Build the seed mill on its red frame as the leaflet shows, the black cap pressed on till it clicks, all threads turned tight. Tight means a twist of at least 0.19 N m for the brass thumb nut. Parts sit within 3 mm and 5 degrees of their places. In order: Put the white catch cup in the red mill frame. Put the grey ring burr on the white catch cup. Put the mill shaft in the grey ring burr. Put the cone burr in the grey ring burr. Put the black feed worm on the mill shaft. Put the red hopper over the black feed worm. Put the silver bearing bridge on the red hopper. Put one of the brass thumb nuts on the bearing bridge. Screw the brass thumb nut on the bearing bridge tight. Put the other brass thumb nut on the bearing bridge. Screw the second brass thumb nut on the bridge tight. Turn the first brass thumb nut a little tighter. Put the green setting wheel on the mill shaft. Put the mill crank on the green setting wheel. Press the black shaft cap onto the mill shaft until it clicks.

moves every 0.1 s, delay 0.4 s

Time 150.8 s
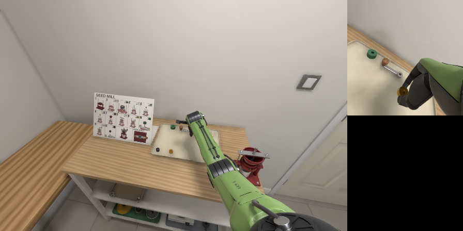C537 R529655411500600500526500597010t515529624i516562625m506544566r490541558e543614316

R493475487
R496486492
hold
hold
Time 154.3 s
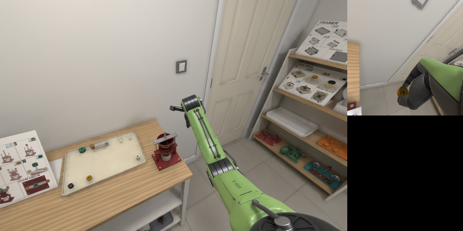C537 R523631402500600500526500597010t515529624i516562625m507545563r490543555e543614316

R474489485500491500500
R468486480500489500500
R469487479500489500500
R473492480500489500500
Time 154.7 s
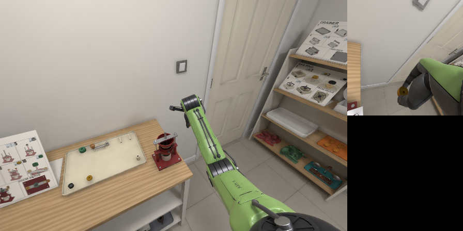C537 R522630401500600500525500597010t515529624i516562625m507545563r490543555e543614316

R477499482500490500500
R484507488500494500500
R492512493500497500500
R497509497
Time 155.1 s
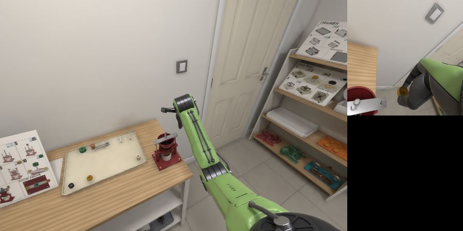C537 R509625393500600500509500600010t515529624i516562625m507545563r490543555e537616315

hold
R498501500
R498500500500500500500
R499500500
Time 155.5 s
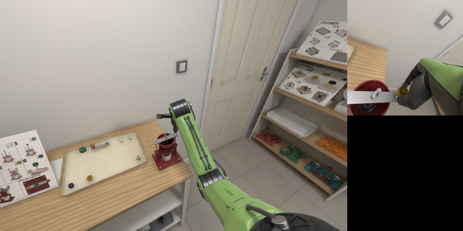C537 R504628388500600500501500600010t515529624i516562625m507545563r490543555e534620311

hold
hold
R501500500
hold
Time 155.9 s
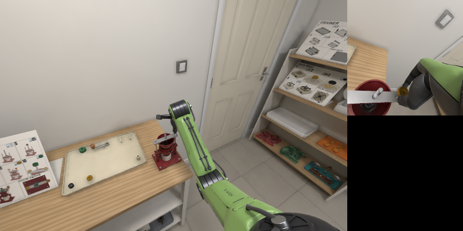C537 R504628388500600500500500600010t515529624i516562625m507545563r490543555e534620310

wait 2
R500500499
R499501499499500500500
R499502499
R499502499
R500503499
R500503500
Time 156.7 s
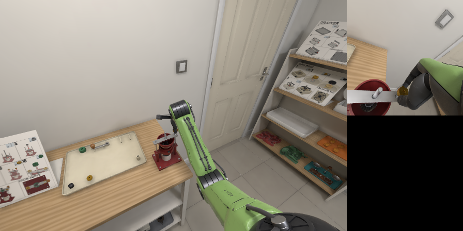C537 R504628388500600500501500600010t515529624i516562625m507545563r490543555e534621310

R500504500
R500504500
R499504500
R499504500500499500500
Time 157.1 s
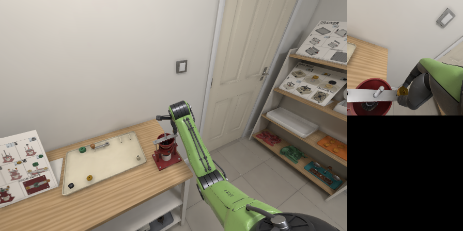C537 R504630388500600500500500600010t515529624i516562625m507545563r490543555e534621310

R500505499
R500505499
R500503500
hold
